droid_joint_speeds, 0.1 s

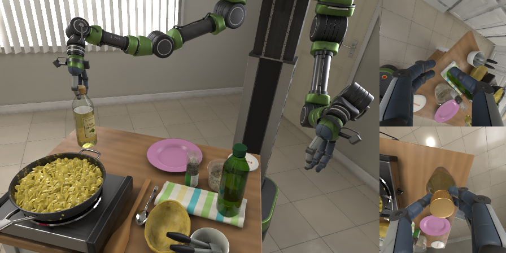R joints 35 66 44 -145 89 -57, 713 -585 238, 0 1 -100, -88 -48 0, 28, tips 0 -26 145, 12 19 146, -12 20 146. L joints 15 28 106 37 -79 144, 693 288 226, 41 -10 -91, 78 -48 40, 28, tips 0 23 145, 12 -22 147, -12 -22 147. Torso joints 624. Camera 1449 206 725, -79 -34 -52, -43 90 7

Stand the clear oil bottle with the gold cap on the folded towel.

[0.00, 0.00, 0.00, 0.00, 0.00, 0.00, 0.90, 0.000, 0.031, -0.016, 0.000, -0.021, -0.015, 0.000, -0.020, -0.010, 0.00, 0.00, 0.00, 0.00, 0.00, 0.00, 0.78, 0.000, 0.000, 0.000, 0.000, 0.000, 0.000, 0.000, 0.000, 0.000, 0.000]
